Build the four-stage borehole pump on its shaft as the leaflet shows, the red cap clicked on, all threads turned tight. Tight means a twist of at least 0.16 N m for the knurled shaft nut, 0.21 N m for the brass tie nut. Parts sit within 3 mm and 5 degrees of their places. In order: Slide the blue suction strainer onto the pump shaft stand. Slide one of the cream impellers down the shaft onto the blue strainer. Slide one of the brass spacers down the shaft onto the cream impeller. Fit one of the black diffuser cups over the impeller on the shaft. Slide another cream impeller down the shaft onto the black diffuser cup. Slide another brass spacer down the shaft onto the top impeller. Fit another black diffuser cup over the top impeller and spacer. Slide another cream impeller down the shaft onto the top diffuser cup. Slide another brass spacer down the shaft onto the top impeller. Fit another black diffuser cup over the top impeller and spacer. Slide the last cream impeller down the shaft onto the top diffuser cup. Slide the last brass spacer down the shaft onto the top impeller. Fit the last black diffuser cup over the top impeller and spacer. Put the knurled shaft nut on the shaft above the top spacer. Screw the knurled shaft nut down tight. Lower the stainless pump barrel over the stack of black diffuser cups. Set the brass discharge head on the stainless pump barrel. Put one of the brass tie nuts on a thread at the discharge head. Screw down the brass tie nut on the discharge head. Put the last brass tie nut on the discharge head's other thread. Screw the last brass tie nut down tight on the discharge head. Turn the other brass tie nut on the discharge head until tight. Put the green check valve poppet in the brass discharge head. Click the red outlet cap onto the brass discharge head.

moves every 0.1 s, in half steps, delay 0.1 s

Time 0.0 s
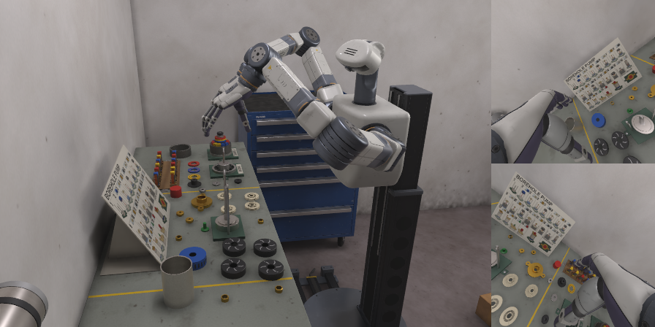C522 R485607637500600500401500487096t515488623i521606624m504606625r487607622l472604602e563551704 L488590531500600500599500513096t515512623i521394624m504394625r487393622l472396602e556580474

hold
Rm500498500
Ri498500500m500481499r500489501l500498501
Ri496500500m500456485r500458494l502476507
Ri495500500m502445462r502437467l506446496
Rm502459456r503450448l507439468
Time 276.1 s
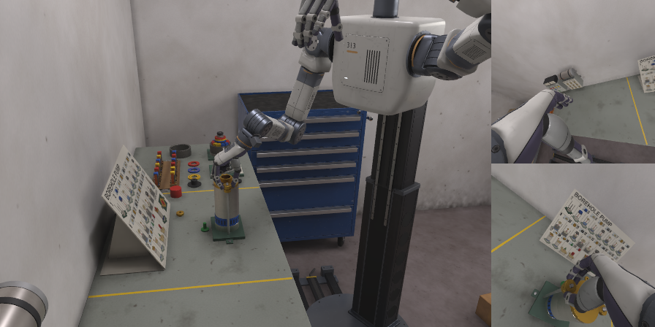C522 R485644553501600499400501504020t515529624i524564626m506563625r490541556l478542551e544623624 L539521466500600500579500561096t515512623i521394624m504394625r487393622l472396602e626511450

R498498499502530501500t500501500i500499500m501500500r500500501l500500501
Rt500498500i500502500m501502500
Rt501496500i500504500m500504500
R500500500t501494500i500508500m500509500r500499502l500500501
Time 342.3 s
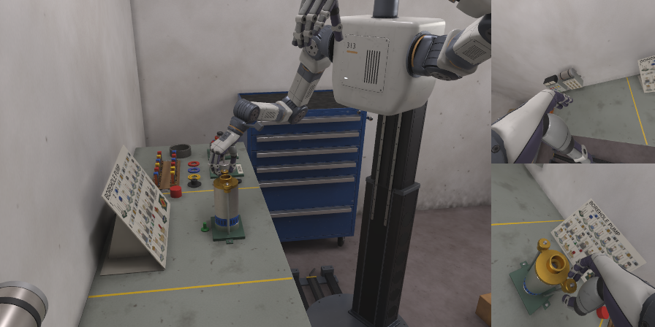C522 R482645581500600500417500445034t515522625i523571626m506571626r490540566l479539560e548612662 L539521466500600500579500561096t515512623i521394624m504394625r487393622l472396602e626511450

hold
hold
Rt500506500i500494500m500494500
hold
Rt500506500i500494500m500494500
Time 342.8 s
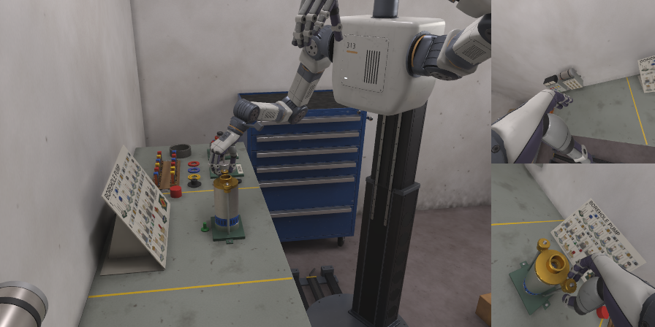C522 R482645581500600500417500445026t515526625i523567626m506567626r490540566l479539560e548612662 L539521466500600500579500561096t515512623i521394624m504394625r487393622l472396602e626511450

Rt500505500i500494500m500494500
Rt500500499i500499500m500494500
Rt500507498i500496498m500496498l500500499
Rt502521493i499490496m499491495r500500498l500500497
Rt504533487i498484494m499486492r500500497l501500497
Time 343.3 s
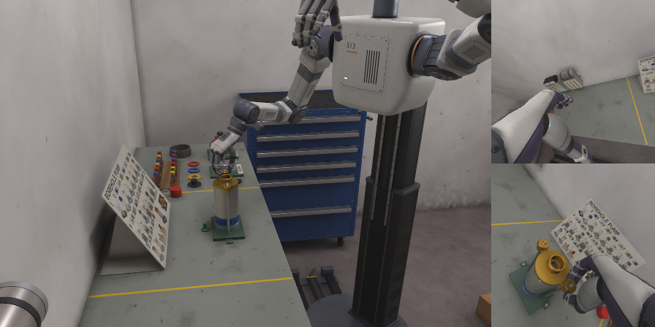C522 R482645581500600500417500445020t515528624i524564625m506564625r490540565l478539559e548612662 L539521466500600500579500561096t515512623i521394624m504394625r487393622l472396602e626511450

Rt504535485i497483494m499484492
Rt504533486r500500497l501501497
Rr500500497
R497500501500506500500l500500498
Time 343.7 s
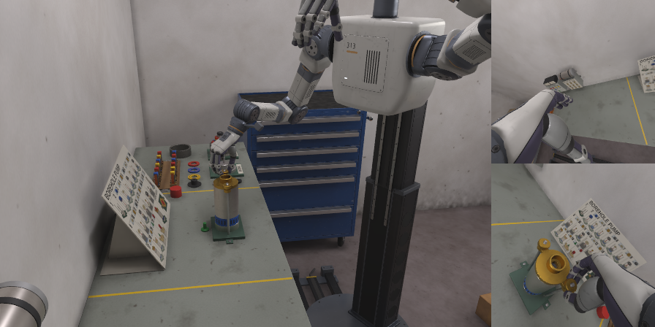C522 R482645581500600500417500445018t516530624i524564625m506563625r490540561l479540555e548612662 L539521466500600500579500561096t515512623i521394624m504394625r487393622l472396602e626511450

R497500501500512500500t502526490i498487496m500487494r500500497l500500498
R499500502500516500500t501523492i498488497m500489496l500500498
R499500502500516500500t502527490i498487496m500487495r500501497l500501498
R499500502500516500500t503530488i498485495m499485493l500501498
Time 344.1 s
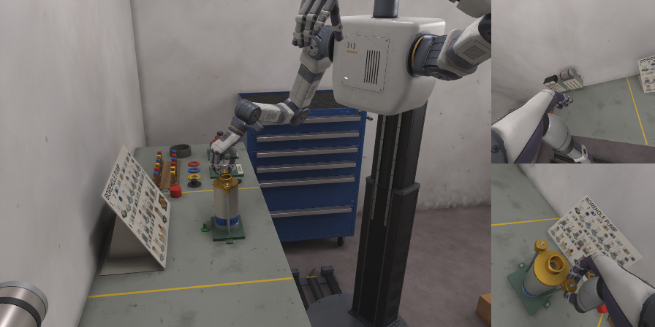C522 R482645581500600499412500452019t515530624i524564625m506564626r491540558l479540553e550614659 L539521466500600500579500561096t515512623i521394624m504394625r487393622l472396602e626511450

R497500501500518500500t504533486i498483494m499483492
R499500502500518500500i497484494r499501499l500501499
R499500502500518500500t505533486
R499500502500516500500r499501499
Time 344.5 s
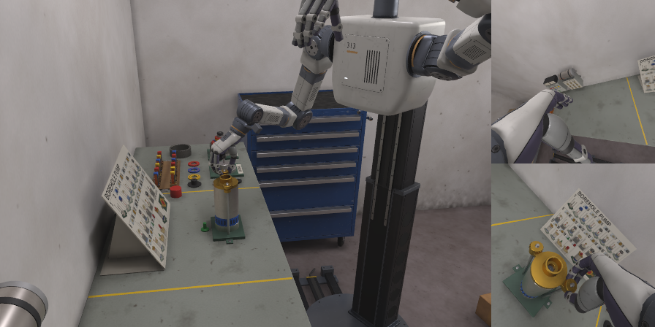C522 R482645581500600499407500463018t513531624i525563625m506563625r490541557l478542551e553617656 L539521466500600500579500561096t515512623i521394624m504394625r487393622l472396602e626511450

R497500501502516501500
R497500501502516501500
R497500503500518500500t508532486r500501499
R498500504500518500500
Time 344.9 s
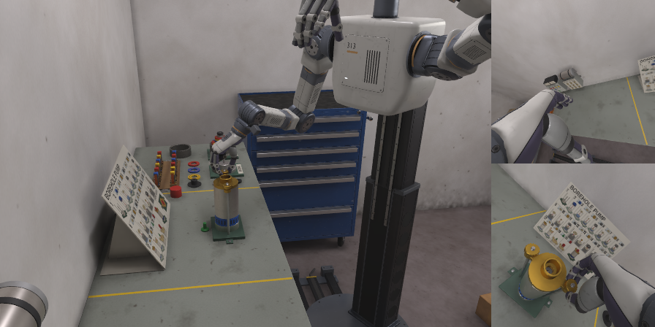C522 R482645581500600499404500474017t511531624i524562625m506564625r490542556l478542551e555619652 L539521466500600500579500561096t515512623i521394624m504394625r487393622l472396602e626511450

R498500504501518498500t510532486
R497500503501516498500
R497500503500518500500
R498500506502518501500t512532486i497484494
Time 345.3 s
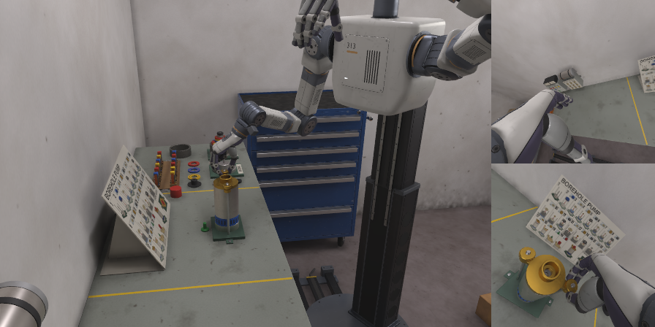C522 R482645581500600499401500485017t510531623i524562625m506564625r490543556l478542551e556621647 L539521466500600500579500561096t515512623i521394624m504394625r487393622l472396602e626511450

R498500506502518501500
R498500506500518500500
R496500505500518500500
Rt513532486i495484494
